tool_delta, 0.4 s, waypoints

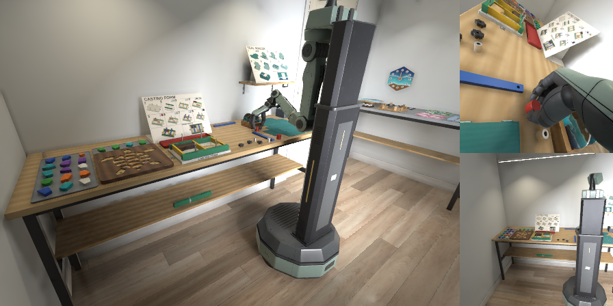R 211 455 1566, -4 100 0, -99 -4 -12, 24, tips 20 33 149, 31 76 150, 8 78 150, -14 48 80. Base. Camera 488, 1 39 92, 100 -1 0

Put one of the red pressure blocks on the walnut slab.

R500501489500500500484t501512497i498493498m500496498r500500496 B500500500
